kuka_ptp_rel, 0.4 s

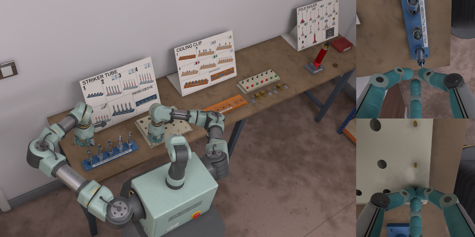R joints 59 40 -70 101 105 -114 -56, 485 -210 31, 0 0 -100, -87 50 0, 1, tips 0 -9 146, 7 4 146, -7 4 147. L joints 101 30 -108 93 -108 93 -125, 531 150 172, 0 0 -100, -93 -37 0, 10, tips 0 13 147, 11 -6 146, -11 -6 147. Torso joints 365. Base. Camera -476 455 1687, 48 -40 -78, -52 -85 11

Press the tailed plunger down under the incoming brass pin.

R: PTP_REL {A1 2.05, A2 0.39, A3 -0.58, A4 1.13, A5 2.44, A6 -1.23, A7 1.70}
R: GRIP(0.6)
L: GRIP(9.9)
